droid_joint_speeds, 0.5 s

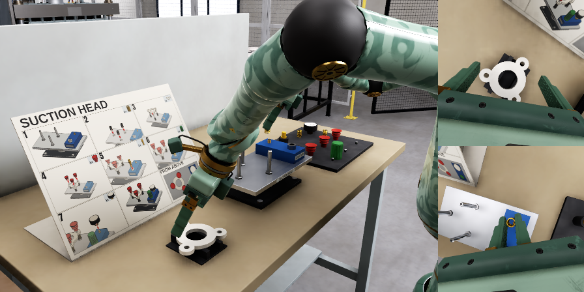R joints 72 14 -63 96 83 -112 -101, 554 -5 151, 41 18 -89, 41 -91 0, 16. L joints -51 122 27 108 -128 48 64, 515 401 73, 41 11 -91, 26 -97 -1, 110. Torso joints 312. Base. Camera 75 951 482, 52 -78 -35, -83 -56 0

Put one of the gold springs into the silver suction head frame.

[0.15, -0.57, -0.09, -0.48, -0.04, 0.14, -0.30, 0.89, 0.00, 0.00, 0.00, 0.00, 0.00, 0.00, 0.00, 0.00, 0.000, 0.000, 0.000, 0.000]
